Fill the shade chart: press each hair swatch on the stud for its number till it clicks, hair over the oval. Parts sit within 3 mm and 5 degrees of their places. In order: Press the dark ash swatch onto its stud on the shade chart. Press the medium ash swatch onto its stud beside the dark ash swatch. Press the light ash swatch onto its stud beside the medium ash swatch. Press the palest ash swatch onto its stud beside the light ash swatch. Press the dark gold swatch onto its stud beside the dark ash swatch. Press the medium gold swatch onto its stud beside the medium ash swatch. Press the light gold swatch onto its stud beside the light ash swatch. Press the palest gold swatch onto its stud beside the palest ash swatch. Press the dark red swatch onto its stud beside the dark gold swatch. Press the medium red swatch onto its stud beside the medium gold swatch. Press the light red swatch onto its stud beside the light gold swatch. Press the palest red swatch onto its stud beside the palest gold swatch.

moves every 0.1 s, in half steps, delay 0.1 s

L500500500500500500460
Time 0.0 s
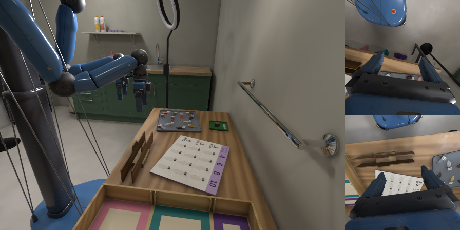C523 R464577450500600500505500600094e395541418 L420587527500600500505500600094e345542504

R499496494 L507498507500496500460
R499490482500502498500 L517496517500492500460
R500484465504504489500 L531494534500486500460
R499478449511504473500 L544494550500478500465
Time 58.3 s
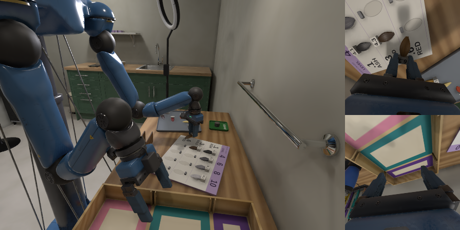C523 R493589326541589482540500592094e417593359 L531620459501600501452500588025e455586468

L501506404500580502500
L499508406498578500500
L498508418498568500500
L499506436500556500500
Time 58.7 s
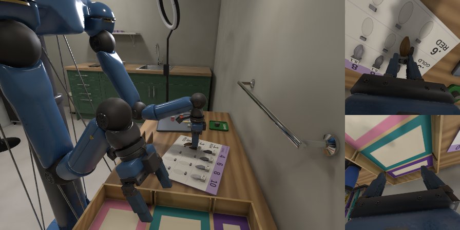C523 R493589326541589482540500592094e417593359 L531622438500600501511499599025e457585460

L499506458500538500500
L500504476498522500500
L501502488498510500500
hold
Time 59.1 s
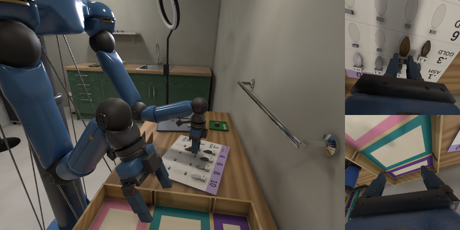C523 R493589326541589482540500592094e417593359 L531623427500600500541500591025e459583456

hold
hold
L498514502
L500526502
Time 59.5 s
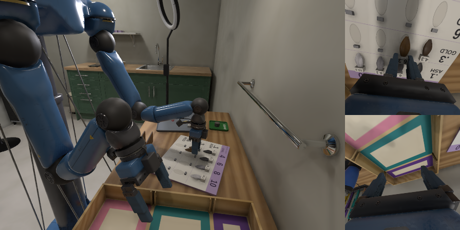C523 R493589326542589482540500592094e417593359 L531623427500600500542500591025e459583456

L500526502
L500522500
L500524500
L500530500
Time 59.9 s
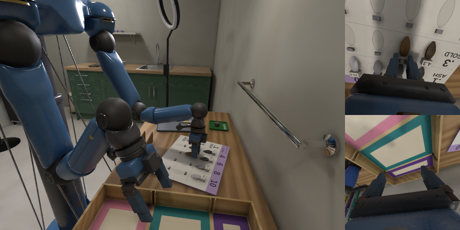C523 R493589326542589482540500592094e417593359 L531629427500600500542500591025e458584456

L500532500
L500538502
L500520502
L500500502
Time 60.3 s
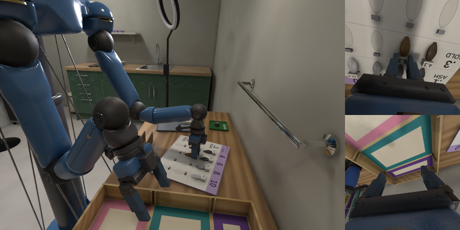C523 R492589326542589482540500592094e416593359 L531630427501600500542500591025e458583456

L500496502
L500494500
hold
hold
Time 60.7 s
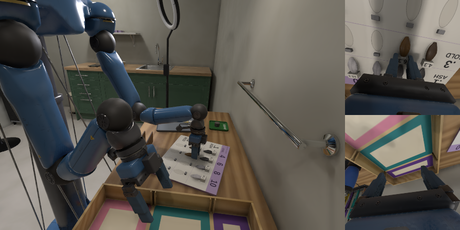C523 R493589326541589482540500592094e417593359 L531630427501600500542500591025e457584457

L498494500500502502513
hold
hold
hold
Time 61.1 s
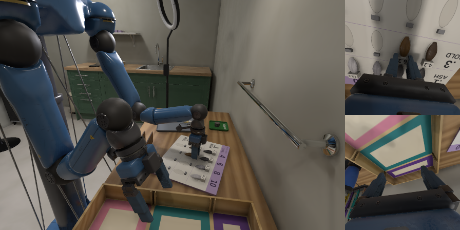C523 R493589326541589482540500592094e417593359 L531630427501600500542500591025e457584457

hold
hold
L500500502
L502486502
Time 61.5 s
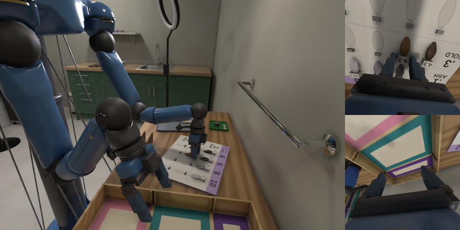C523 R493589326542589482540500592094e417593359 L531629427500600500543500590038e458584456

L500472502500498500500
L499466508500488500500
L499468520500478500500
L500476534500462500500
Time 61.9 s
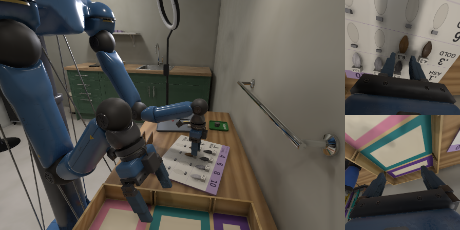C523 R493589326541589482540500592094e417593359 L531623429500600500537500593038e458584456

L501486548502446500500
L500490562502434500500
L499494568500426500500
L499498570498422500500
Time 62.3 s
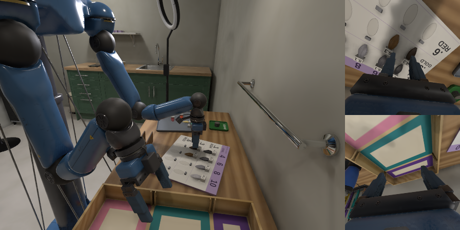C523 R493589326541589482540500592094e417593359 L531620440500600500495500600038e458585460

L499498570498422498500
L499500572500422498500
L501500572500422498500
L501500570500422498500
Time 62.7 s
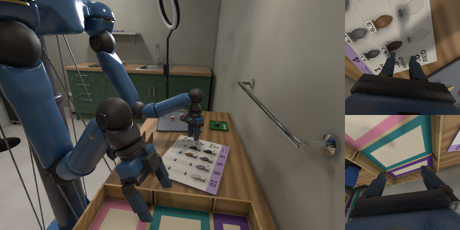C523 R493589326542589482540500592094e417593359 L531620456502600499440501580038e455586466

L499500570500420498500
L499500570498420500500
L501498570498422500500
L501498572500422500500
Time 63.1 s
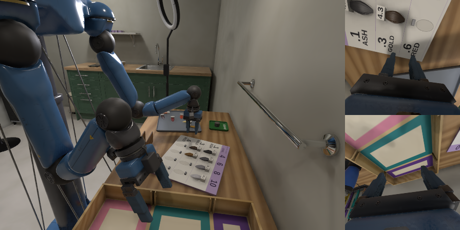C523 R493589326542589482540500592094e417593359 L531620471502600499405503531038e454587471

L499500570500422502500
L499500570500422502500
L501500570500422500500
L501502570500422502500
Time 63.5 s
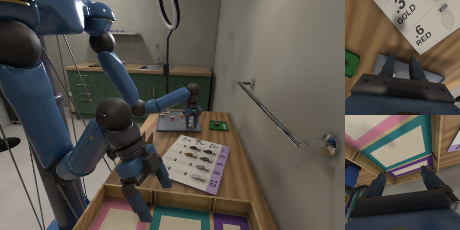C523 R493589326542589482540500592094e417593359 L531620487502600500404502472038e455587477

L499506570500422504500
L499508572500422502500
L499512570500424500500
L500512558500432500500
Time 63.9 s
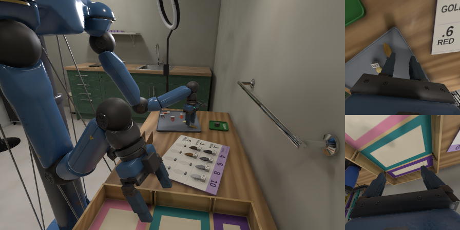C523 R493589326542589482540500592094e417593359 L531622503500600500436500423038e457585482

L501512546500446500500
L500510532502464500500
L501506518502478500500
L500502506
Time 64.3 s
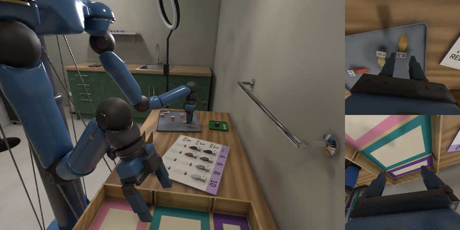C523 R493589326542589482540500592094e417593359 L531624512500600500468500405038e458584486

L500500502
L500500500500500500500
hold
L500502500
L500518500
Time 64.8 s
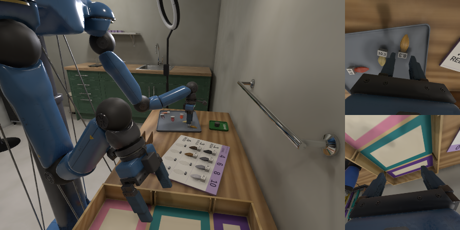C523 R493589326542589482540500592094e417593359 L531624512500600500470500405038e458584486

L500536500
L498536500
L500524500500498498474
L500512500
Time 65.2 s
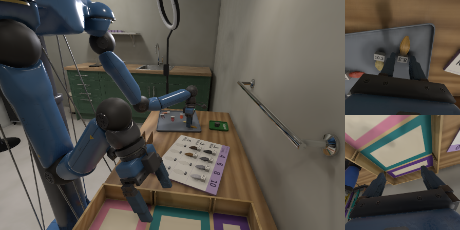C523 R493589326541589482540500592094e417593359 L531631512500600500470500404038e457585486

L500502500500500500500
hold
hold
hold
L498496500
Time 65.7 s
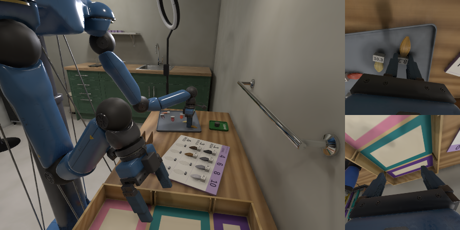C523 R493589326541589482540500592094e417593359 L531632512500600500471500404025e457585486

L498480500
L500464498500502500500
L501458490500510500500
L498460478500522500500
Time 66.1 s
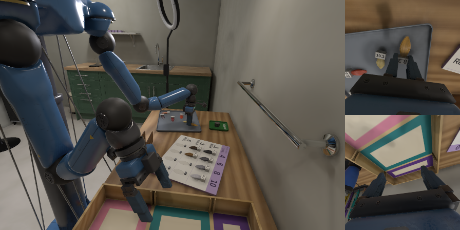C523 R493589326542589482540500592094e417593359 L531627512500600500469500405025e457585486

L497470460500538500500
L496480442500554500500
L495486427500566498500
L494492419500574498500
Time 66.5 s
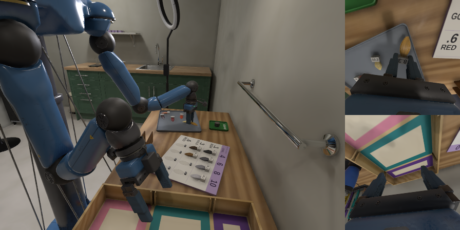C523 R493589326541589482540500592094e417593359 L530621502501600500440501420025e457585483

L492496417502578498500
L494498417502578496500
L494500417500578498500
L494500417500578498500
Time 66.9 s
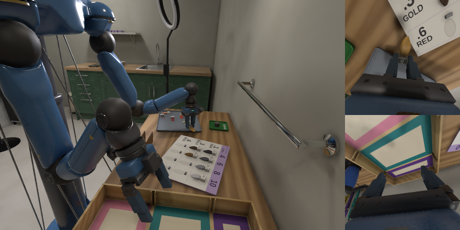C523 R493589326541589482540500592094e417593359 L529620484503600501406503467025e452588476

L494500415500578498500
L494500415502578500500
L494500417502580500500
L494500417500578500500
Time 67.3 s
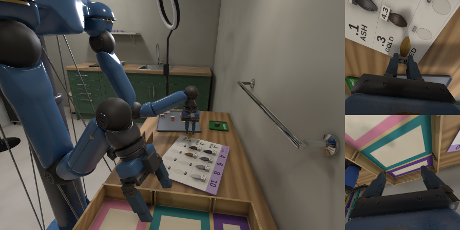C523 R493589326541589482540500592094e417593359 L528620465504600500404504527025e450589471

L494498417500578500500
L494498417502578502500
L494500415502578502500
L494500415502578502500
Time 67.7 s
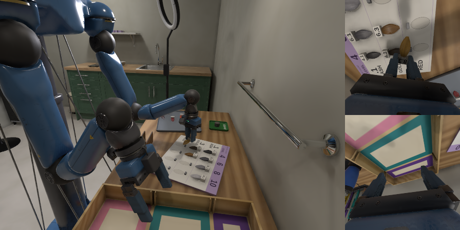C523 R493589326541589482540500592094e417593359 L526620447503600500435502576025e451588465

L494502417502580504500
L494504417502578504500
L492506417500578504500
L494506419500576502500
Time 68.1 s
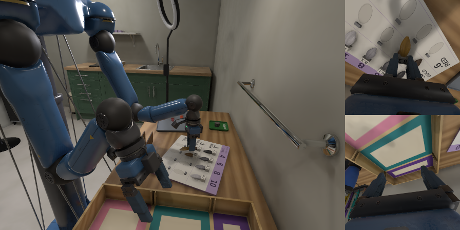C523 R493589326541589482540500592094e417593359 L525621428500600500490500599025e454586458

L495508429500568500500
L496508446498554500500
L497508464498536500500
L500504478500520498500
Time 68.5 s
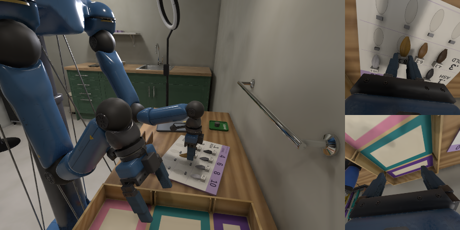C523 R493589326541589482540500592094e417593359 L524623414500600500536500593025e456583452

L499502492500510500500
hold
hold
hold
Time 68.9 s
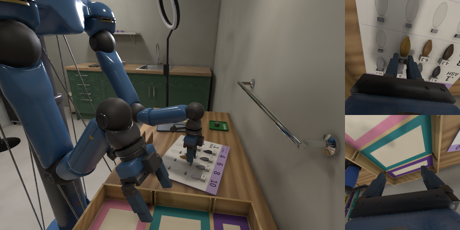C523 R493589326541589482540500592094e417593359 L524623412500600500542500591025e456583450

L500512500
L502526500
L500528500
L500522500
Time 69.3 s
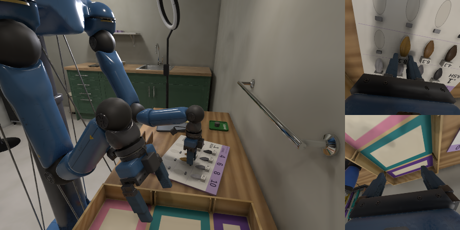C523 R493589326542589482540500592094e417593359 L524627412499600500542500591025e456583451

L500524500
L500528500
L500532500
L500538500
